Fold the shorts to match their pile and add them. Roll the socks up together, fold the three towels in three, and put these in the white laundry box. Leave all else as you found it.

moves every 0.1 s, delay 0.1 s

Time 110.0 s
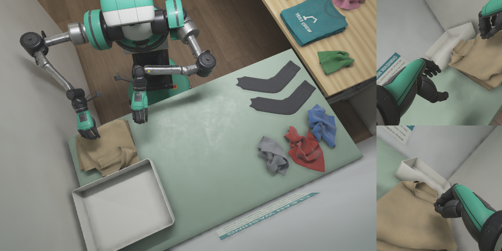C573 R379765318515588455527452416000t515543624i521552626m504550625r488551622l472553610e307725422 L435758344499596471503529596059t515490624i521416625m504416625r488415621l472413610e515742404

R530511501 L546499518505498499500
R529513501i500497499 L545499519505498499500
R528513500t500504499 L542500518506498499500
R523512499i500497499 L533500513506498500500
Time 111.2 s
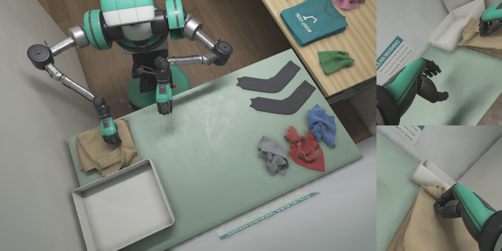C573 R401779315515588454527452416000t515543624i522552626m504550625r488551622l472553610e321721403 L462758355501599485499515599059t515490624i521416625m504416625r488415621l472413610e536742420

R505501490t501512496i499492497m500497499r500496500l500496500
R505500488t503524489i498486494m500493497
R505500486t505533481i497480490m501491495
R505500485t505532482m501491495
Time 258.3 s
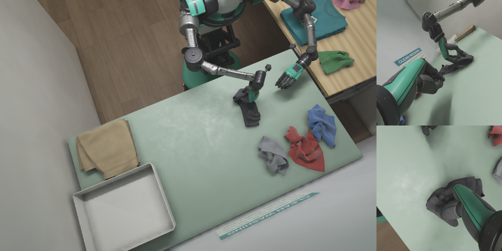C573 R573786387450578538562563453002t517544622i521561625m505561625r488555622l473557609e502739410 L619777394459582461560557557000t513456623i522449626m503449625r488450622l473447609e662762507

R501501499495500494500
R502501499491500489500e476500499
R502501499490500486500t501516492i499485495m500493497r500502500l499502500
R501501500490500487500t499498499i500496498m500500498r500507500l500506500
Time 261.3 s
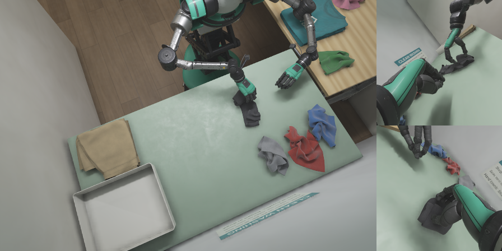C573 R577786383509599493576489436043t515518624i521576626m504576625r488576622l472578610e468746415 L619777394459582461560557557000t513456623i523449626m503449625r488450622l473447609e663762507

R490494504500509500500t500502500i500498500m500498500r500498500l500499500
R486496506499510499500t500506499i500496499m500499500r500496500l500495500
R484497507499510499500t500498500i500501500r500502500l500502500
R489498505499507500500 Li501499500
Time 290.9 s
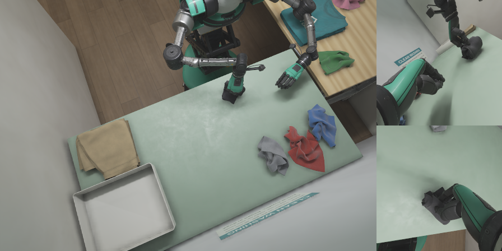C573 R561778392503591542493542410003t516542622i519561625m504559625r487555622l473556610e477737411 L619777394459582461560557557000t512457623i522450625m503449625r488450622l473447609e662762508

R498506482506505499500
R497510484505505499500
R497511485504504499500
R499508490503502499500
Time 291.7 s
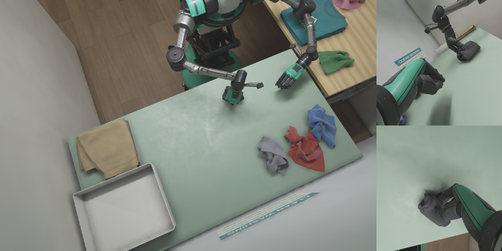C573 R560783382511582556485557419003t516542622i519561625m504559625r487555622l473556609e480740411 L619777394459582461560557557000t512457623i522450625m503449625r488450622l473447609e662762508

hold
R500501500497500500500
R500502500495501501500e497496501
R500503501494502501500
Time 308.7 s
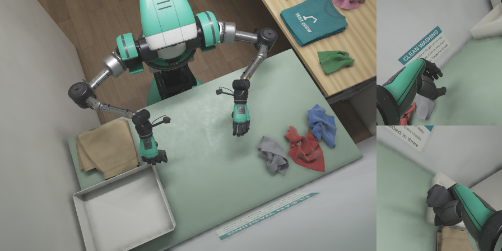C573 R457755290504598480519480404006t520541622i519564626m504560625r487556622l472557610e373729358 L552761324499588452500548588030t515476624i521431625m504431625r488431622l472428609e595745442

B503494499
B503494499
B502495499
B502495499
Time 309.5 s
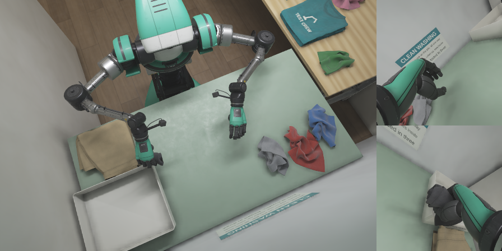C573 R453755287504598480518480404006t520541622i519564626m504560625r487556622l472557610e369729355 L548761320499588452501548588030t515476624i521431625m504431625r488431622l472428609e591745438

hold
B501499500
hold
B500499500
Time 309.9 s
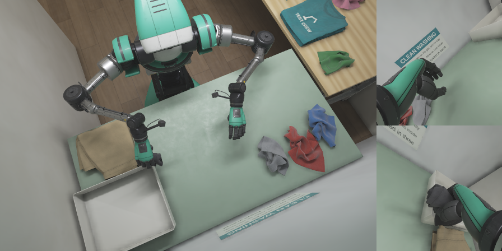C573 R453755286504598480518480404006t520541622i519564626m504560625r487556622l472557610e368729354 L547761320499588452501548588030t515476624i521431625m504431625r488431622l472428609e591745437

B500498499
B501496499
B503495499
B503494499
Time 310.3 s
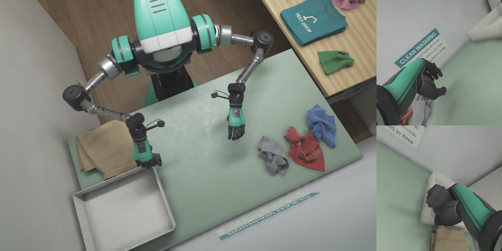C573 R452754286504598480518480404006t520541622i519564626m504560625r487556622l472557610e367729354 L546761319499588452501548588030t515476624i521431625m504431625r488431622l472428609e590745437

B504492499
B504491499
B504491499
B504491498
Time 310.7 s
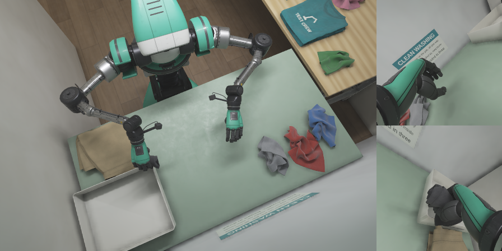C573 R449755284504598480518480404006t520541622i519564626m504560625r487556622l472557610e365729352 L544761317499588452501548588030t515476624i521431625m504431625r488431622l472428609e588745434

B504490498
B504490499
B503491499
B503493499
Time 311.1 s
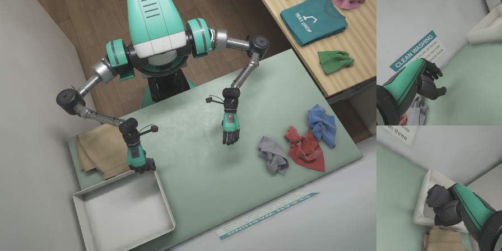C573 R444755281504598480517480404006t520541622i519564626m504560625r487556622l472557610e361729349 L539761313499588452501548588030t515476624i521431625m504431625r488431622l472428609e584745431

B503494499
B502495499
hold
hold
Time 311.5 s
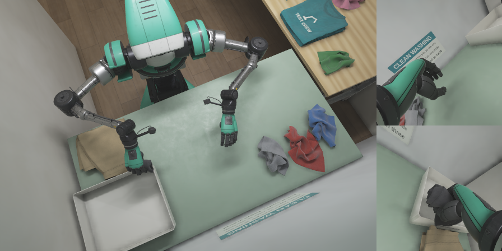C573 R442755279504598480517480403006t520541622i519564626m504560625r487556622l472557610e359729348 L537761311499588452502548588030t515476624i521431625m504431625r488431622l472428609e582745428

hold
hold
hold
hold
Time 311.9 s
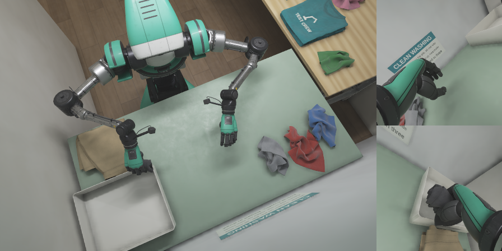C573 R442755279504598480517480403006t520541622i519564626m504560625r487556622l472557610e358729348 L537761311499588452502548588030t515476624i521431625m504431625r488431622l472428609e582745428

hold
hold
R499499490500498500500 L506500502499497500500t500502500i500498500m500498500r500498500l500498500
R497500479499497500500 L511500504498494500500
R496500473499496500500 L513500505497492499500r500498500
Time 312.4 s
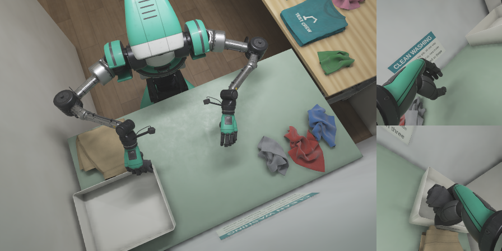C573 R442755279504598480517480404006t520541622i519564626m504560625r487556622l472557610e359729348 L537761311499588452502548588030t515476624i521431625m504431625r488431622l472428609e582745429

R497500472499496500500 L514500505497492499500
R498499472499496499500 L514500505497492500500
R498500472499496499500 L515501505497492500500
R497500471498496500500 L515501504498492500500
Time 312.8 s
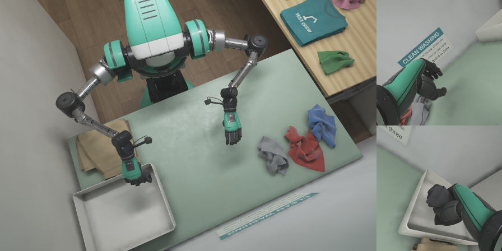C573 R441755266505598480523480405006t520541622i519564626m504560625r487556622l472557610e361730346 L544761313505585448491552585034t514478624i521429625m504429625r488428622l472427609e582745433

R497500471498496500500 L515501504498493499500t501501500i500499500m500499500r500499500l500499500
R497501469e513497492 L516501504497493499500
R497502467 L517502504497493499500
R498503465498499500500 L517502503497493499500
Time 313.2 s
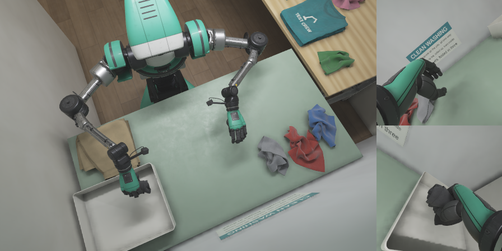C573 R440756254506598479528479406006t520541622i519564626m504559625r487556622l472557610e366730343 L550761315512583446483555582035t515478624i521428625m504428625r487427622l472426609e582744436

R498506464 L518503503498493499500
R498508464498500499500 L518504503498493499500
R498509466498500499500 L518505503497493499500
R498509471 L518505503497493499500
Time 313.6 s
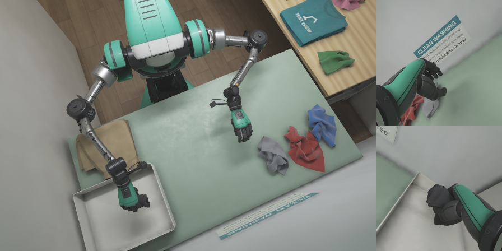C573 R439757241506598479529478407006t520541622i519564626m504559625r487556622l472557610e375731338 L557762316517582445476558578035t515478624i521428625m504428625r487427622l472426609e582744439

R499511476498500500500 L518505503497492499500
R500514481 L518505502497492499500
R501517485 L518506502498492499500
R501520487 L518506502498492499500
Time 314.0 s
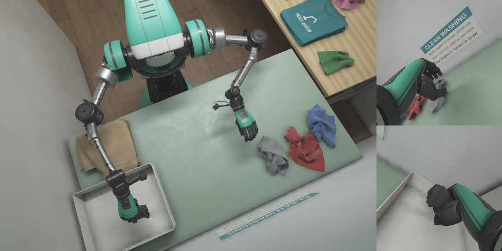C573 R439762230507597477529476407006t520541622i519564626m504559625r487556622l472557610e384733335 L565764317524579443469562572035t515478624i521428625m504428625r487427622l472426609e582744440

R501523489 L518506502497492499500
R500526492499500500500 L518507501497491499500
R500527494 L518507500498491498500
R500527497e502508500 L517509500498492498500
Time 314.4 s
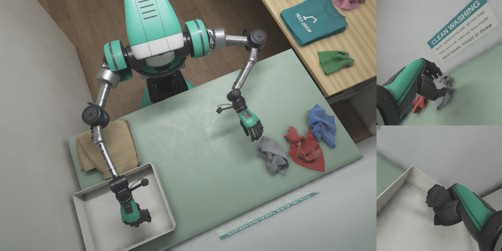C573 R439773225507597477529476407006t520541622i519564626m504559625r487556622l472557610e389737333 L574768318533576444461565565035t515478624i521428625m504428625r487427622l472426609e582745440

R500527499 L518509500497492498500
R500526501 L517509500496491497500
R500526501 L516509499496492497500
R500516500 L510507499498495498500
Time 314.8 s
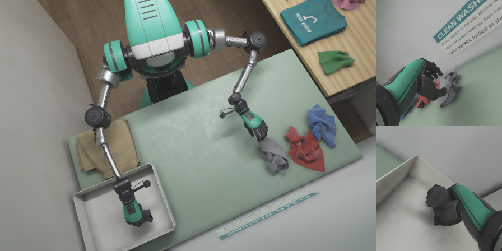C573 R439783224507597476529475407006t520541622i519564626m504560625r487556622l472557610e390741333 L580771318540573445456568559035t515478624i521428625m504428625r487427622l472426609e582748439

R500506500
hold
hold
hold
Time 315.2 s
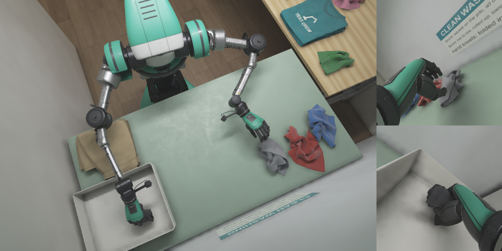C573 R439788224507597476529475407006t520541622i519564626m504560625r487556622l472557610e390743333 L584773318546571446454570554035t515478624i521428625m504428625r487427622l472426609e582749438

hold
hold
R499499499
hold
hold
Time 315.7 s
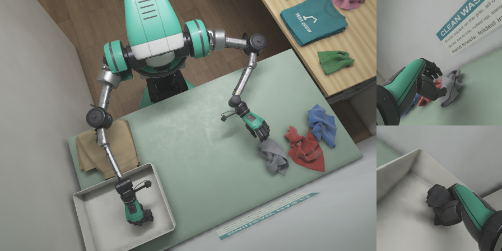C573 R439788223507597476529475407006t520541622i519564626m504560625r487556622l472557610e390743333 L584773318546571446454570554035t515478624i521428625m504428625r487427622l472426609e582749438

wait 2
Rt499524489i501479493m501492497
R500499499501500500500t497511496i501487496m501496499r500503500l500503500
Rt495493501i501498499m500504500r500508500l500509500
R501499499501500500500t495492502m500502500r500506500l500506500
R501499499t495486501i500506500m500508500r500509500l500509500
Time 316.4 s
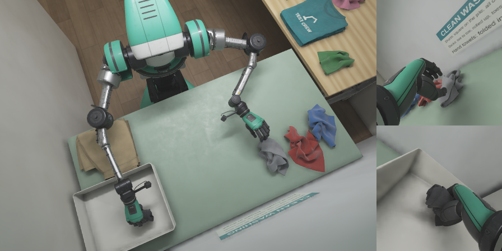C573 R439788223507597477529476407009t519538623i521562626m504561625r487559622l472561610e391743333 L584773318546571446454570554035t515478624i521428625m504428625r487427622l472426609e582749438

R501499499501500501500t497491501i500503500m500503500r500503500l501503500
R500499498t498488500i500507500m500506500r500507500l501507499
R500499498501500500500t500497500i500502500m500501500r500502500l500503499
R501499499501500500500t501495500i500506500m500507500r500507500l500507500
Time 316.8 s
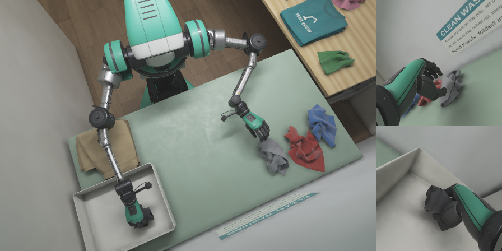C573 R439788223506597479529478407026t514526625i521566625m504566625r487566622l472568610e394743333 L584773318546571446454570554035t515478624i521428625m504428625r487427622l472426609e582749438

R500499499t501501500i500502500m500503500r500503500l500503500
R500498499501500501500t500495500i500507500m500508500r500508499l500507500
R500498499t500499500i500502500m500502500r500502499l500502500
R501499499501500500500t500494500i500507500m500506500r500507500l500507500
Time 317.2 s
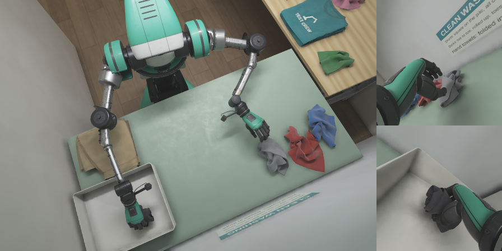C573 R439788222506598480529479407037t515521625i521572625m504573625r487573622l472575609e396743332 L584773318546571446454570554035t515478624i521428625m504428625r487427622l472426609e582749438

R500499498501500500500t500499500i500501500m500501500r500501500l500502500
R500499498502500500500t500494500i500506500m500506500r500506500l500507500
R501499499t500498500i500501500m500502500r500501500l500501500
R501499499501500501500t500493500i500507500m500507500r500507500l500506500
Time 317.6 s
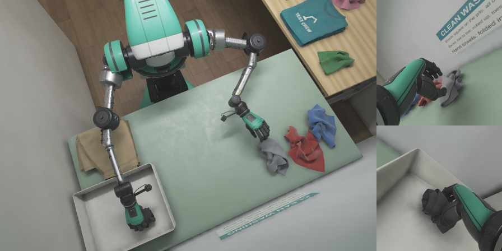C573 R440788221506598482529481406046t515516625i521577625m504578625r487578621l472581609e400742332 L584773318546571446454570554035t515478624i521428625m504428625r487427622l472426609e582749438

Rt500498500i500502500m500501500r500502500l500501500
R500499498501500500500t500494500i500506500m500506500r500506500l500506500
R499499498501500500500t500498500i500502500m500502500r500502500l500502500
R501499498t500493500i500507500m500507500r500507500l501503500
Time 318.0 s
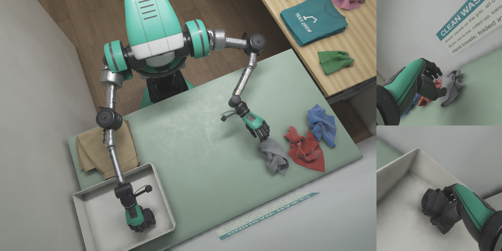C573 R440788221505599484529483406057t515511625i521583626m504583625r487583622l472586610e404742332 L584773318546571446454570554035t515478624i521428625m504428625r487427622l472426609e582749438

R500499499501500501500t500493500i500507500m500507500r500507500l500505498
R501499499
hold
R500498500l501500500
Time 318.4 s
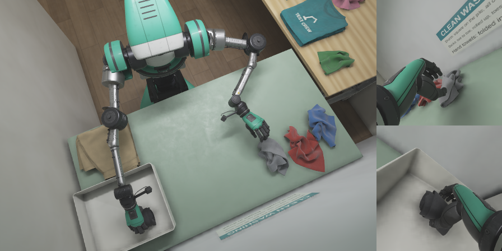C573 R440788221505599485530484406071t514504625i521590626m504590626r487591622l472591608e410741332 L584773318546571446454570554035t515478624i521428625m504428625r487427622l472426609e582749438

Re495505500
R499498499499501500500
R498499499
Rl500501500e502502501
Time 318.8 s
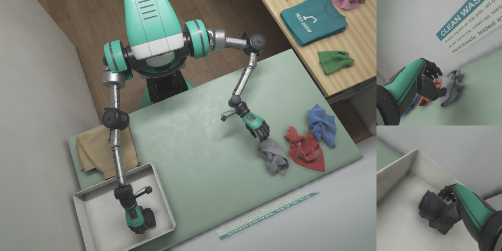C573 R440788221505599485530485406074t514502625i521591626m504591625r487592622l473592608e410742332 L584773318546571446454570554035t515478624i521428625m504428625r487427622l472426609e582750438

R499499500
Rt501497500i500503500m500503500r500503500l499503499e506501501
R500499500
R500497500501500501500
